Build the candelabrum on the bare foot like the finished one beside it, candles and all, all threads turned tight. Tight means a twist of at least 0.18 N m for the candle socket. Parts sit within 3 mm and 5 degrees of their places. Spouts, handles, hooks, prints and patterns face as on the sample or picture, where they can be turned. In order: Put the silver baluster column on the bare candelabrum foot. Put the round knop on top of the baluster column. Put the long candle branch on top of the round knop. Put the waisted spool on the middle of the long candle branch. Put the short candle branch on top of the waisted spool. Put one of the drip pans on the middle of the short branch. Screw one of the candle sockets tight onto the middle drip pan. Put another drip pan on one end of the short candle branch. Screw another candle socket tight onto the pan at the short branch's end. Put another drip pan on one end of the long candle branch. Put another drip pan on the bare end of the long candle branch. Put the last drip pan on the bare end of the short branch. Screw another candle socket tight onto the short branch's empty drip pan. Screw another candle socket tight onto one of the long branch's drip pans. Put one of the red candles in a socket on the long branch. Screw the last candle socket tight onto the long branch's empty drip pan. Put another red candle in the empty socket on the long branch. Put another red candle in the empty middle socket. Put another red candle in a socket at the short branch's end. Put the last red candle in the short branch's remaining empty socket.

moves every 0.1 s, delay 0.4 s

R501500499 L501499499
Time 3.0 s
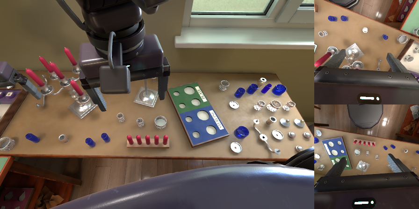C556 R484563296500600500403500477110e563481279 L387596321500600500403500477110e382507248

hold
L500499498
R502499499 L498497497
L495496496501500501500
L493495495502500501500
L491494494
L489494493502501501500e499497492
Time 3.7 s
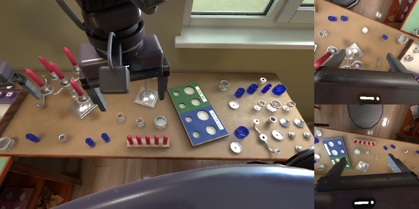C556 R484563296500600500403500477110e563481279 L386596321500600500403500477110e382507247

L487493492503501501500e499496489
L486492490503501501500e498498487
L485493489502501501500e497500486
L485493488503501501500e497501485
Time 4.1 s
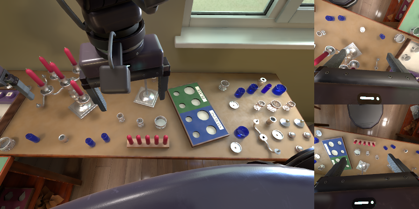C556 R484563296500600500403500477110e563481279 L381594319499600503402500478110e381507243

L484493486503501500500e497501482
L484494485503502500500e496503481
L485495485503502500500e495505480
L487497484504502500500e496506480
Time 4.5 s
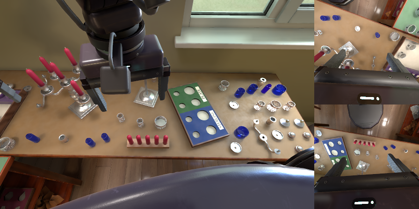C556 R484563297500600500403500477110e563481279 L374591314498600507402500479110e379507235

L488498484504503499500e496507478
L490500484504504499500e495510479
L492502485504505499500e495512479
L495505486505506498500e495514480
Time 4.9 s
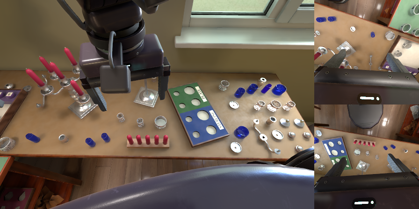C556 R484563297500600500403500477110e563481279 L367589308499599513402501482110e377509225

L499507488505507497500e494517481
L503508491505508497500
L506509494505509497500
L510510497506510497500e494523487
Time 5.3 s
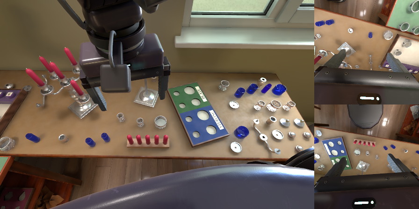C556 R484563297500600500403500477110e563481279 L363591302503598519401505490110e375515215

L514511500507512497500e493527489
L518512503507514498500e493528493
L522511506507514498500e494526497
L527510510508516498500e494527501
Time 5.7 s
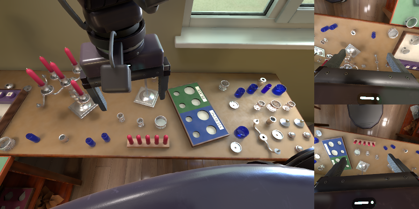C556 R484563297500600500403500477110e563481280 L365595300511596527401511505110e372524208

L530508513508518499500e493529505
L533506516508519499500e493526510
L536504517509520500500e494524513
L539501518509521501500e495522515
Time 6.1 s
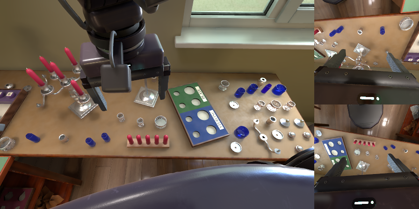C556 R484563297500600500403500477110e563481280 L374600303522592533405512528110e370535206

L541498519510522502500
L542497518510522504500e495519521
L542494518510523505500e496517524
Re498500501 L542492516510524506500e497507526
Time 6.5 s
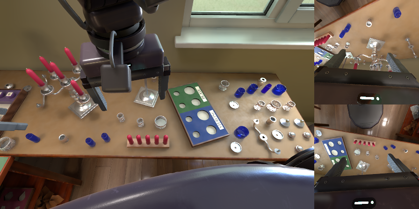C556 R484563297500600500403500477110e563481280 L389602311533587537418506557110e367545211

L541490514510524507500e497500526
L542488513511525509500e498498529
L539489511510524510500e500496529
L536490507510524511500e501491526
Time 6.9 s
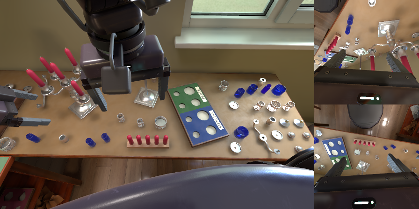C556 R484564297500600500403500477110e563481280 L407601318540584537443492582110e366552220

L532489505510523512500e502489525
L528490504509522513500e503485525
L525491502508522514500e505481525
L521491501508521514500e506478521
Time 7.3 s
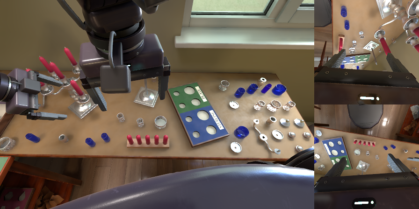C556 R484563297500600500403500477110e563481279 L424596323541585535480471594110e366549232

L517493500508520515500e506479518
L513493499507519515500e507478516
L509494499507517516500e508475513
L505494499506516516500e509472510
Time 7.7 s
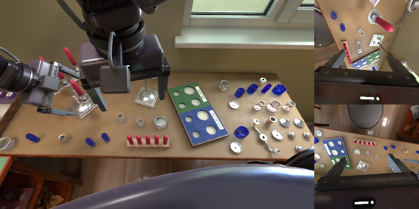C556 R484563297500600500403500477110e563481279 L434593325534588533518459589110e368541242

L502494498505515516500e509474508
L498494498505514516500e510475506
L496494499504512515500e510475504
L494493499504511515500e511476503
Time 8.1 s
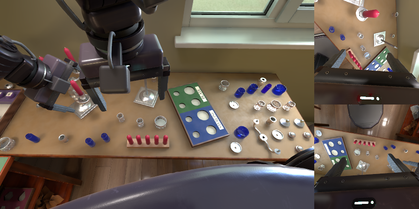C556 R484563297500600500403500477110e562481279 L438590325522591535552459575110e371530248

L492493498503510514500e512477501
L491493498503509514500e511479499
L490493499503508513500e510480498
L489493499502506512500e510482498
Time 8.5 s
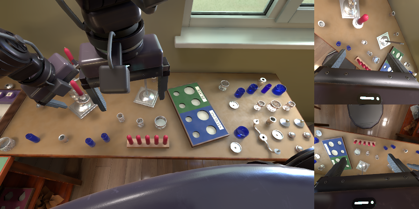C556 R484563297500600500403500477110e562481279 L436588324507592538574469560110e376519249

L490493499502505511500e510483498
L490493498501505510500e509485497
L491493498501504509500e508487497
L492494498501503508500e507489497
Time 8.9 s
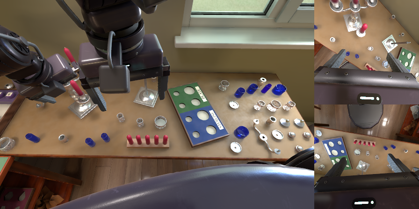C556 R484563297500600500403500477110e562481279 L431585324494591542585483549110e380510248

L493495499501503507500e507491498
L494495499501502505500e505493498
L495496499500501504500e504494499
L497497499500501503500e503496500
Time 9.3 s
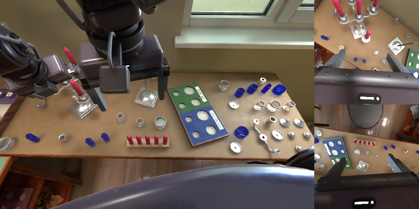C556 R484563297500600500403500477110e562481279 L426583324484588544590494544110e384505246

L499498499
hold
hold
hold
